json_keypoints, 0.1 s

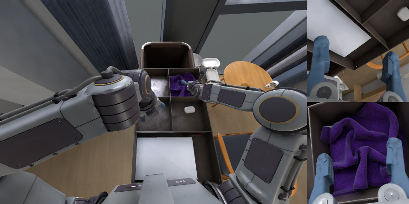R 535 -258 1110, 74 -7 -67, -9 -100 0, 72. L 319 -11 1287, -7 -21 -98, 45 -88 16, 72. Base. Camera 216 -5 1650, 36 -3 -93, -9 -100 0
{"right": {"points": [446.4, -250.1, 1190.4, 539.4, -212.4, 1110.1, 531.1, -304.0, 1110.2]}, "left": {"points": [327.3, 14.6, 1403.6, 339.3, -51.0, 1293.8, 297.8, 29.8, 1279.5]}, "base": [0.0, 0.0, 0.000]}

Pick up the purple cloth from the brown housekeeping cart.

{"right": {"points": [446.6, -250.1, 1190.2, 539.7, -212.3, 1110.1, 531.4, -303.9, 1110.1]}, "left": {"points": [327.3, 14.7, 1403.6, 339.4, -50.9, 1293.8, 297.8, 29.9, 1279.5]}}
